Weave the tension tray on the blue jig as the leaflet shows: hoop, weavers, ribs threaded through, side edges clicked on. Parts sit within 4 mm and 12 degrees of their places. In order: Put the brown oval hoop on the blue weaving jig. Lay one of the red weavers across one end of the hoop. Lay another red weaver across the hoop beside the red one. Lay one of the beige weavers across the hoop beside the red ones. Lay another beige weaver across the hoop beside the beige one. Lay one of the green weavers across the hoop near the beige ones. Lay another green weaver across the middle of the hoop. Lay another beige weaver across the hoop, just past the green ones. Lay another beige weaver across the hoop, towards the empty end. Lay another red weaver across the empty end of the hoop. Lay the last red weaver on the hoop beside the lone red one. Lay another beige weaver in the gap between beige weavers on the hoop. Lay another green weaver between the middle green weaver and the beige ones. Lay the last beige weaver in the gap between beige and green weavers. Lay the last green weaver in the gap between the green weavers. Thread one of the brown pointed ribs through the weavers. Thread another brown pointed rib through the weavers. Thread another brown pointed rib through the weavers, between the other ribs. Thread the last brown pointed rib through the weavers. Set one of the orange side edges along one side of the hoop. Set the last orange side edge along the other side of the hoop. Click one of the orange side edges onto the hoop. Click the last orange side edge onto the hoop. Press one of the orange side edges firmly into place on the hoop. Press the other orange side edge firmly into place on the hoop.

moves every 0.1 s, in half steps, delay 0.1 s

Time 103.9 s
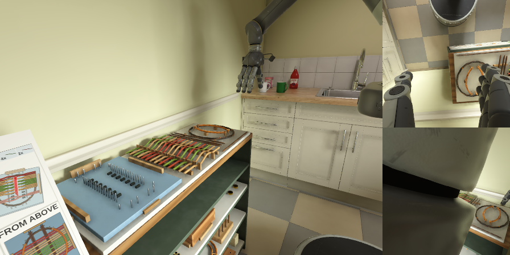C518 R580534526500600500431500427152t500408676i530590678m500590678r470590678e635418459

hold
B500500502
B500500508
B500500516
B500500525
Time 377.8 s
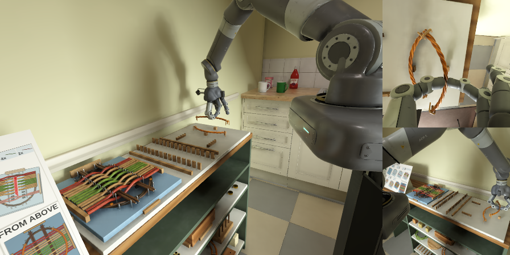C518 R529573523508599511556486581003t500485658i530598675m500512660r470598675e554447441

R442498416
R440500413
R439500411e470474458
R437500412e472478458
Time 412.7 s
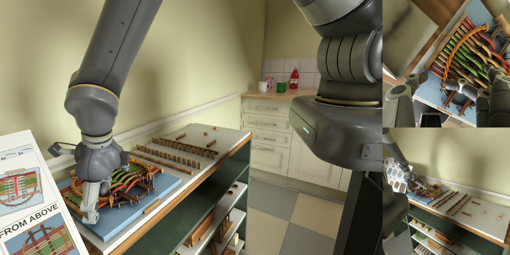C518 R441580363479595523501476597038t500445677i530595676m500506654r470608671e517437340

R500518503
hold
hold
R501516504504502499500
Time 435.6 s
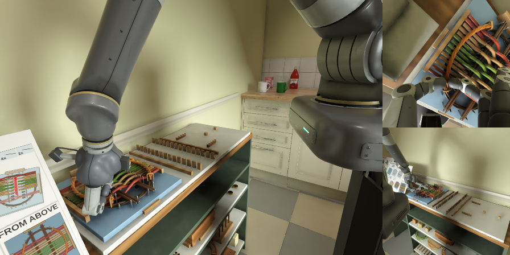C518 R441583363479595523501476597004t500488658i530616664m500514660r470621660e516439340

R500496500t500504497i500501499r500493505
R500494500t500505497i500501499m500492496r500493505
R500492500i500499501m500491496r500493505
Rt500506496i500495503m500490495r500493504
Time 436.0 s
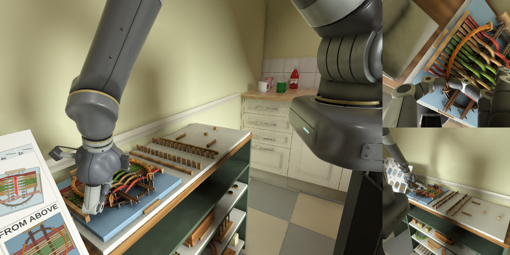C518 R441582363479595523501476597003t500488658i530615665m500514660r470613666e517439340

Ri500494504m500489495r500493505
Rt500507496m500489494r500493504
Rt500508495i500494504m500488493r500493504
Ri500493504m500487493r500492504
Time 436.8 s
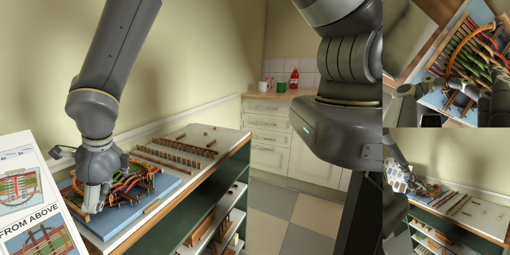C518 R441581363479595523501476597003t500488658i530601673m500514660r470597675e517438340

R501494502i500494503
R501486502498498501500
R500482500497496500500
R501484502496496498500
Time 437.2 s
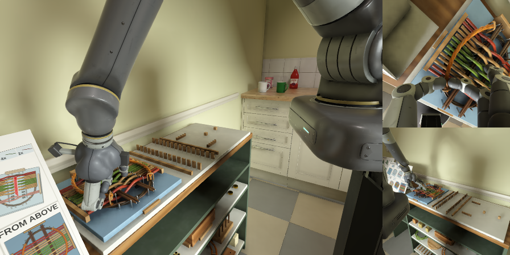C518 R441579364479595522500477597003t500488658i530595676m500514660r470595676e518437341

R500490503496496498500
hold
R500500500
hold
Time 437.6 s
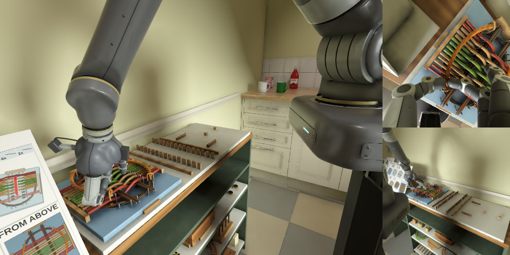C518 R441578364479596520498479598003t500488658i530595676m500514660r470595676e518435344

hold
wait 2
Ri500509496r500509496
hold
Ri500509495r500509495
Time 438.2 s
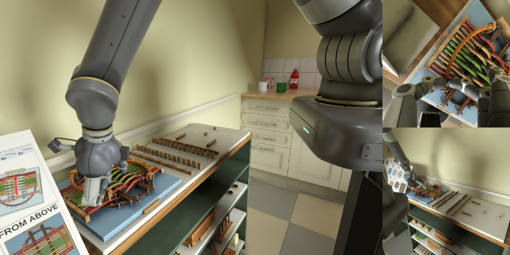C518 R441578364479596520498479598003t500488658i530599675m500514660r470600674e518435344

Ri500508495r500508495
Ri500508495r500508495
Ri500508495r500508495
Ri500508494r500508494
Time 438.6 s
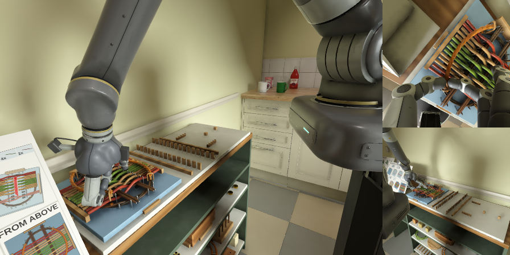C518 R441578364479596520498479598003t500488658i530609669m500514660r470610668e518435344

Ri500508494r500508494
hold
hold
R500510500500502500500
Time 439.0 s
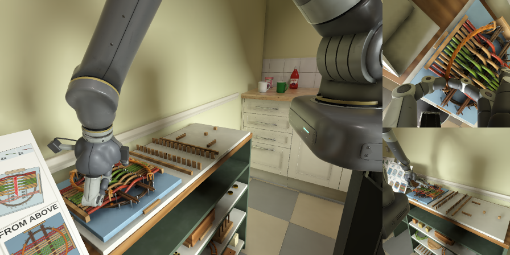C518 R441578364479596520498479598003t500488658i530617663m500514660r470618663e518435344

R500520500
R499522498
R499516498
R502510499
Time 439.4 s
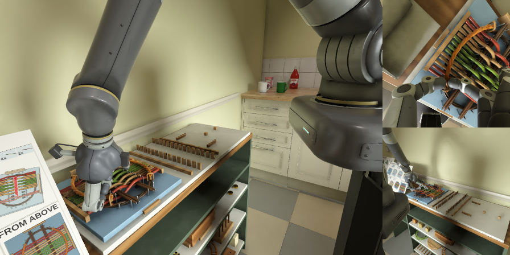C518 R441582363480596520499479598003t500488658i530618662m500514660r470619662e517437343

hold
hold
hold
Rt500504498i500504497m500493497r500503497
Rt500500501i500499500m500499500r500499500
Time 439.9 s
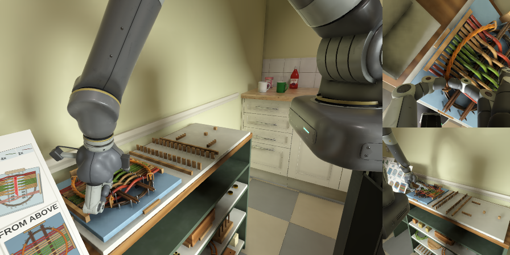C518 R441582363479596520499479598003t500488658i530618662m500514660r470619662e516438343

Rt500498500i500499501m500502500r500499501
Rt500497500m500503500r500499501
Rt500496500m500504500
Rt500495500i500502498m500501500r500503498
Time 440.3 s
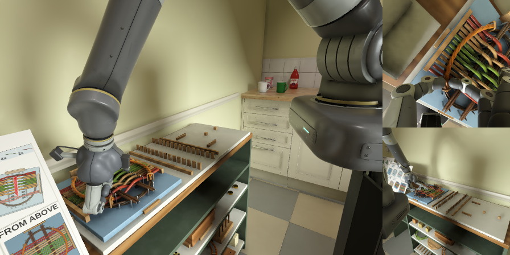C518 R441582363480596520499479598007t500486658i530619662m500516660r470619662e516438343

Ri500504496r500505497
Ri500505496r500504496
Ri500504497r500502498
Ri500502498r500502498
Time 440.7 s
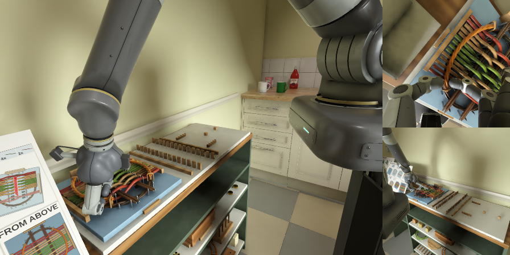C518 R441582363480596520499479598011t500482658i530624658m500516660r470622660e516438343

R500494500r500503497
R501484502i500501499
R502472503i500503497r500505496
R503464505i500503497r500503497
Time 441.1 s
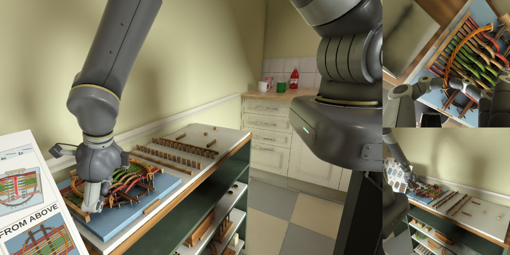C518 R441580364479596520499479598011t500482658i530621660m500516660r470620661e517437343

R503464505i500504496
R502470503r500505496
R500480503r500503497
R500492503
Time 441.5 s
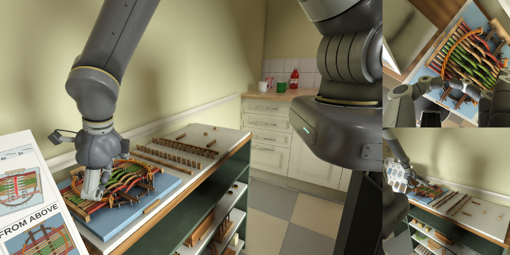C518 R442573364479596520499479598011t500482658i530621661m500516660r470621661e521432345

Rr500505496
Rr500503497
hold
R500498503500498500500t500492500m500508500r500505496
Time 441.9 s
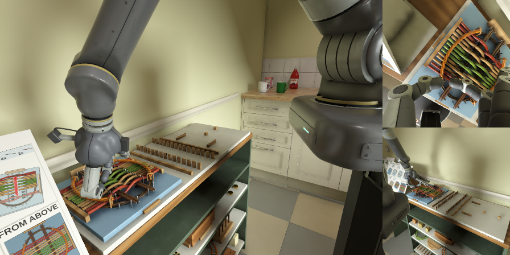C518 R442572365480596520499479598011t500482658i530621660m500516660r470620661e521432345

R497498507499494498500t500484500m500517500r500503497
R495498511496488498500t500480506m500524510
R494498512494482499500t500477515m500524517r500505496
R494496516494480499500t500473516m500527515r500505496
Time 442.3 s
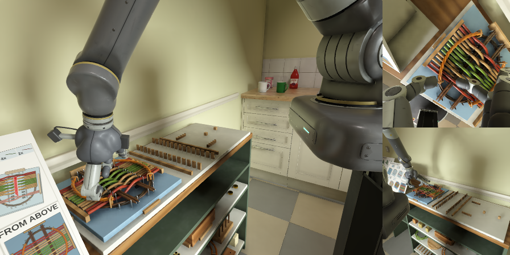C518 R441572366479596518494480598039t500469660i530621660m500531663r470619662e521431348

R494496516494480499500t500471511m500526508
R492498516494482499500t500475505m500521502r500503497
R492498516494482499500m500512500
R493496517495480496500
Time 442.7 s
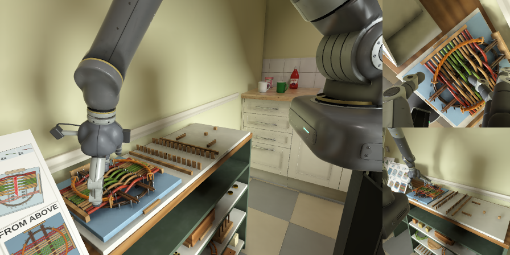C518 R440572369478597510477484596109t500434677i530621660m500566678r470624658e520430358

R493496517495480496500
R493498517493480497500
R493498515494482499500
R493496515494482499500
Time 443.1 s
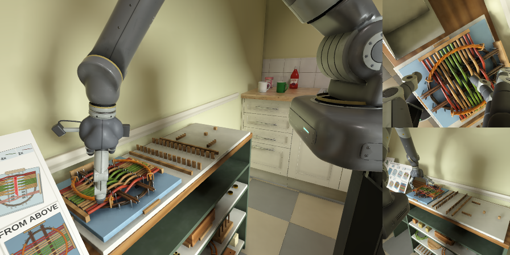C518 R438571373479598503462489592115t500430676i530621660m500568678r470624657e519430369

R493496515495480496500t500499500e500508554
R493498517495480496500
R491498519495482496500
R492496516495482496500
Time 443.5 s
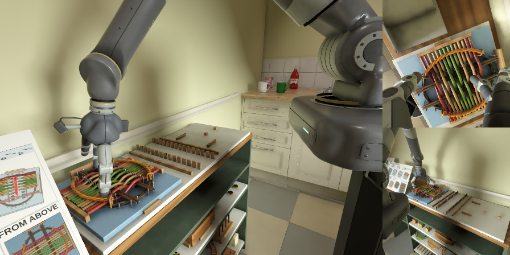C518 R436570376481598497449493586116t500429676i530621660m500568678r470624657e519432379

R492496516495480496500
R494498516495480496500
R493498517495480496500
R490498510496482498500
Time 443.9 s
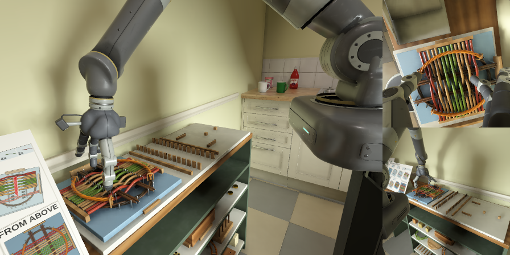C518 R435570380485598491436497577116t500429676i530621660m500568678r470624657e518435388

R485502503496482498500
R481504494496482501500
R478504486497484502500
R482504481497488502500
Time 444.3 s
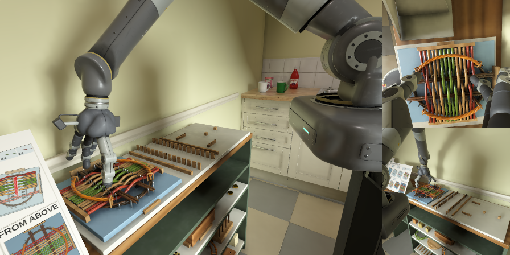C518 R432570380487598486427500568116t500429676i530621660m500568678r470624657e517439393

R483504483497490502500
R485504486497492502500
R485502489497494502500
R486504488497492502500
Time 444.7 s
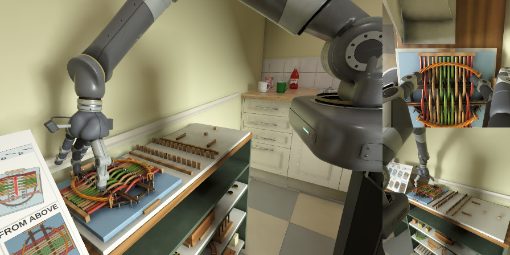C518 R427571376487598483421500561116t500429676i530621660m500568678r470624657e514442394

R488504487497492502500
R490502490497494502500
hold
hold
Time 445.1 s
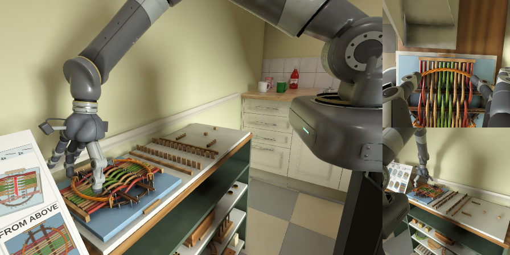C518 R425571373486597480418500557116t500429676i530621660m500568678r470624657e513445395

hold
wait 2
R500510503
R500520503
R500524503
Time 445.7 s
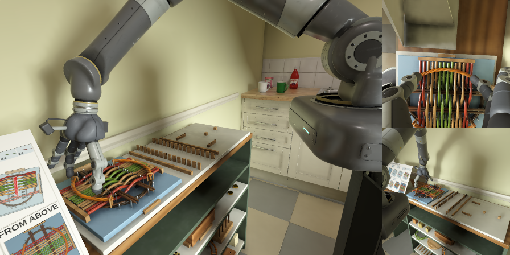C518 R425572374486597480418500557116t500429676i530621660m500568678r470624657e513445395

R500518503499500498500
R501512502
R500510500
R503514500
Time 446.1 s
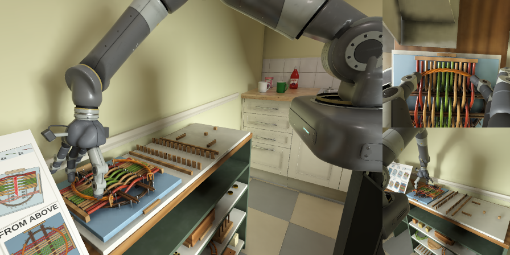C518 R425576374487597479418501557116t500429676i530621660m500568678r470624657e511448396

R503516500
R503518500499500496500m500501501
R503522500
hold
